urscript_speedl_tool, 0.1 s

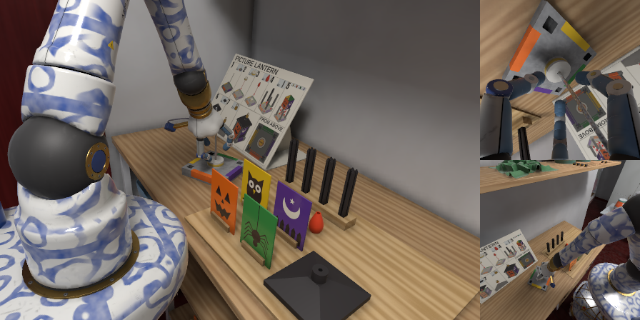R -56 410 847, 18 89 42, 35 -46 81, 49, tips 0 -32 147, 28 16 146, -29 17 146. Base. Camera 496, 2 46 89, 100 -5 0

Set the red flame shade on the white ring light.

speedl(in_tool([-0.043, -0.002, -0.206, 0.13, -0.11, 0.43]), a=5)
rq_move(177)
set_thumb([0.000, 0.002, -0.010])
set_index([0.000, 0.000, 0.000])
set_middle([0.000, 0.000, 0.000])
set_base([0.000, 0.000, 0.00])
